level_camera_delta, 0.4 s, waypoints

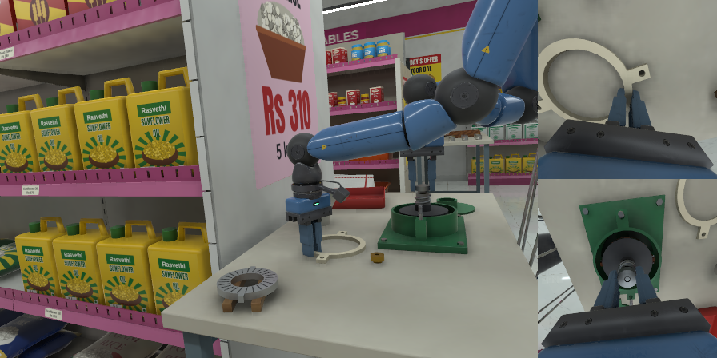R 352 179 891, 0 100 0, -94 0 35, 31. L 71 287 815, 0 100 0, -81 0 -59, 12. Base. Camera 1140, -1 14 99, 100 9 0

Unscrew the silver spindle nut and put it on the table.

R500500500500398500489 L500501500501501500488 B499500500
